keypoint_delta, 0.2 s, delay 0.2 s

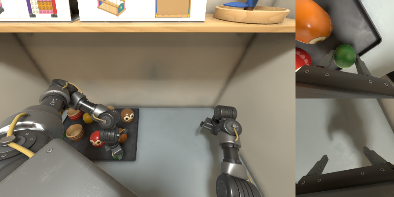R 371 635 355, 0 100 0, 88 0 -48, 110. L -181 702 281, 0 100 0, 59 0 -81, 63. Base. Head 29 43. Camera 738, 0 68 73, 100 0 0

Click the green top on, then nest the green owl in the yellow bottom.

L487444504493501508505501492 B500500500
